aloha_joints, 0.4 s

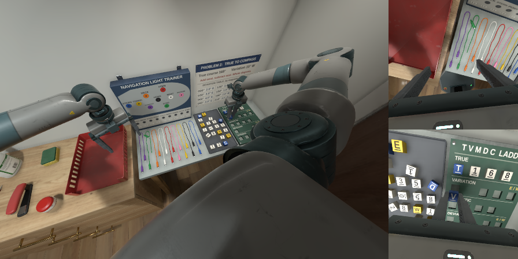R joints 53 88 -89 95 85 -54 34, 387 -655 61, 0 1 -100, -42 -91 -1, 25. L joints 86 14 -95 98 -95 84 -95, 560 -22 222, 0 0 -100, 0 -100 0, 128. Torso joints 856. Base. Camera 110 -53 751, 43 -39 -81, -67 -74 0
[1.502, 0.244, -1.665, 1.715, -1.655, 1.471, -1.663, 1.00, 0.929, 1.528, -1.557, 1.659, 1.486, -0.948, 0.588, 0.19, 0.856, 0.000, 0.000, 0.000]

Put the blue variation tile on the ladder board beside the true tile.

[1.502, 0.244, -1.665, 1.716, -1.655, 1.471, -1.662, 1.00, 0.918, 1.493, -1.558, 1.600, 1.486, -0.935, 0.565, 0.00, 0.856, 0.000, 0.000, 0.001]
